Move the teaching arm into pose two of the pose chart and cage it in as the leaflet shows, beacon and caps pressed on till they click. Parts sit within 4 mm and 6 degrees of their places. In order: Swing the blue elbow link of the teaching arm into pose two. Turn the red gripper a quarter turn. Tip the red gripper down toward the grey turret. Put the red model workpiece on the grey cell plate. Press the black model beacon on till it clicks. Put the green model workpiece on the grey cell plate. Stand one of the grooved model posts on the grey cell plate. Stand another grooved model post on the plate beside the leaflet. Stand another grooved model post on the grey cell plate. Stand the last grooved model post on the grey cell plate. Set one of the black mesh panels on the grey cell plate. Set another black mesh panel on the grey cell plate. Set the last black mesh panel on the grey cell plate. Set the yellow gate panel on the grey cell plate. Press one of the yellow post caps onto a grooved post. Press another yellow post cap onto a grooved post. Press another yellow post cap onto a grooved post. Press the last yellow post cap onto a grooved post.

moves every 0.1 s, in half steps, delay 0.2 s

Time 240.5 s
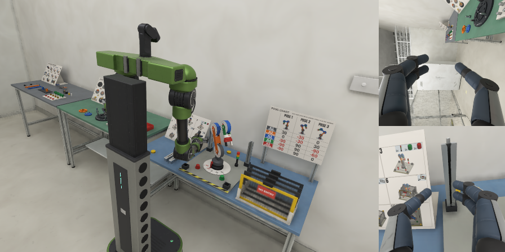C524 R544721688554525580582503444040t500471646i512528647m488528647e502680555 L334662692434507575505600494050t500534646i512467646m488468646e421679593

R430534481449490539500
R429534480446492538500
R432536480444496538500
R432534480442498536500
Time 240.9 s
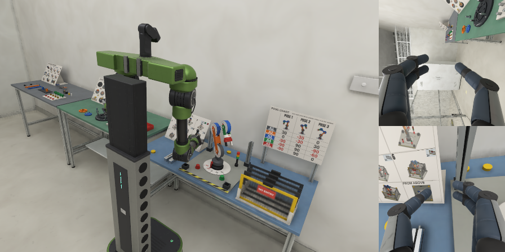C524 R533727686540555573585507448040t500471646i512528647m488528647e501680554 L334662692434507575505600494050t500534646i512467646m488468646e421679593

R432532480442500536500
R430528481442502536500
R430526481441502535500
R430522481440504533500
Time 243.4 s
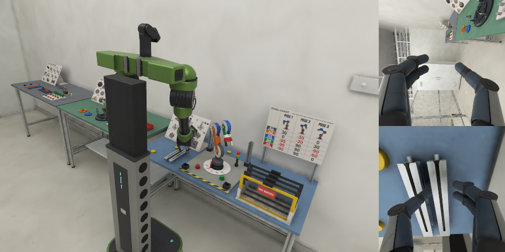C524 R503752677499600500582500442039t500472646i512528647m488528647e505670585 L334662692434507575505600494050t500534646i512467646m488468646e421679593

hold
hold
hold
Ri500496500m500496500
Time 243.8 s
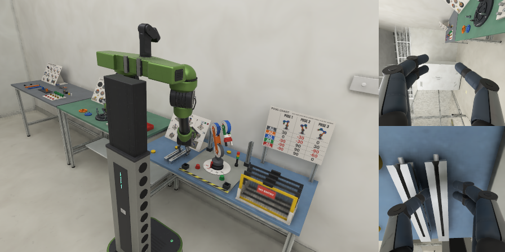C524 R504754676499600500582501442039t500472646i512528647m488528647e505670585 L334662692434507575505600494050t500534646i512467646m488468646e421679593

Ri500495500m500495500
Ri500495500m500495500
Ri500495500m500495500
Ri500495500m500495500
Ri500495500m500495500
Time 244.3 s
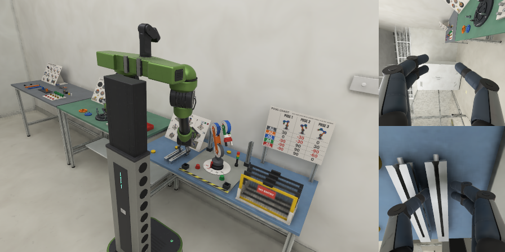C524 R504755676499600500582501442035t500472646i512523647m488523647e505670585 L334662692434507575505600494050t500534646i512467646m488468646e421679593

Ri500495500m500495500
Ri500495500m500495500
Ri500495500m500495500
Ri500499500m500495500
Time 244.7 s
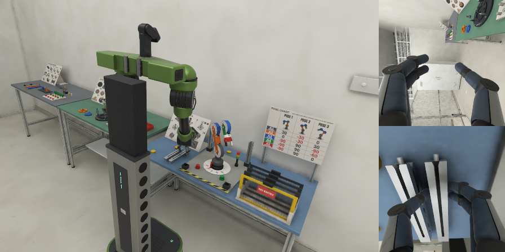C524 R504755676499600500582501442029t500472646i512518647m488518647e505670585 L334662692434507575505600494050t500534646i512467646m488468646e421679593

R500500497t500507498i500495498m500496498
Rt500520493i500486494m500487494
Rt500532486i500477489m500478489
Rt500534484i500474488m500475488
Rt500532485i500474488
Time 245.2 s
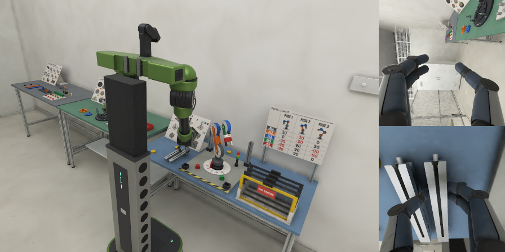C524 R504755676499600500582501442024t500474645i512515646m488515646e505670585 L334662692434507575505600494050t500534646i512467646m488468646e421679593

R500486497t500531486m500475488
R500474497
R500456497
R499444498
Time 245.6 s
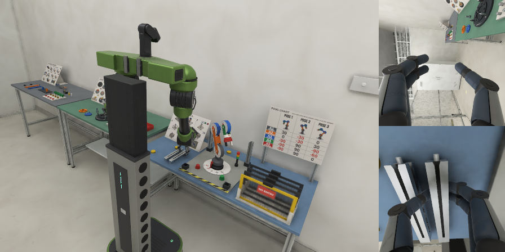C524 R504754676500600500582500442023t500476644i512515646m488515646e505671585 L334662692434507575505600494050t500534646i512467646m488468646e421679593

R500438500
R499442498
R500458497500500500500
hold
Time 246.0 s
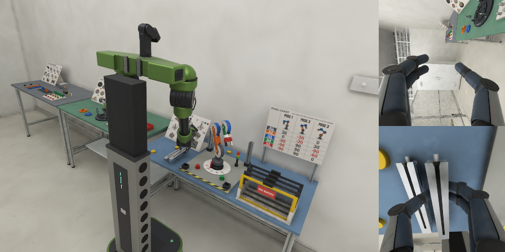C524 R504746676500600501582501442023t500476644i512515646m488515646e504672582 L334662692434507575505600494050t500534646i512467646m488468646e421679593

hold
hold
hold
R500486497510496500500
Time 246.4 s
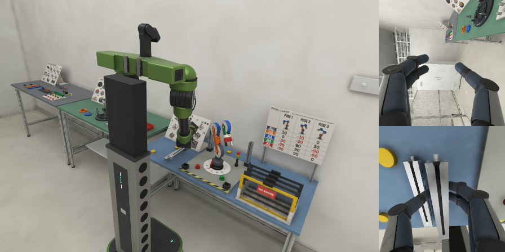C524 R504743676500600501582500442023t500476644i512515646m488515646e504672581 L334662692434507575505600494050t500534646i512467646m488468646e421679593

R499474496519490499500
R500462493533484498500t500530487i500474487m500474487
R500452490544478496500
R500444490551474496500
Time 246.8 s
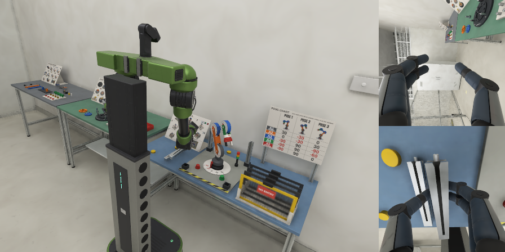C524 R504740676500600509584505446023t500476644i512515646m488515646e504674577 L334662693434507575505600494050t500534646i512467646m488468646e421679593

R500438490554474493500
R500436490555474490500
R499434488555474490500
R497434490555476488500
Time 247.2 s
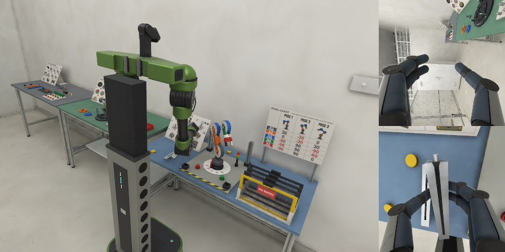C524 R504731676501593537591515461023t500476644i512515646m488515646e502678563 L334662692434507575505600494050t500534646i512467646m488468646e421679593

R496434488553478489500
R496442488546482489500
R497452490537486493500
R498470494524490495500
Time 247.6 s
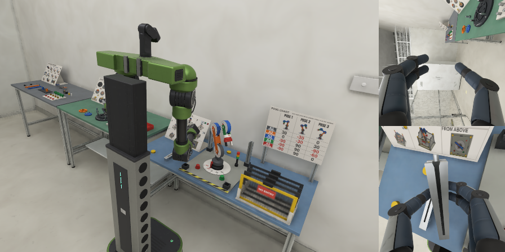C524 R503720675500578562596517478023t500476644i512515646m488515646e500680552 L334662692434507575505600494050t500534646i512467646m488468646e421679593

R499484496
hold
hold
hold
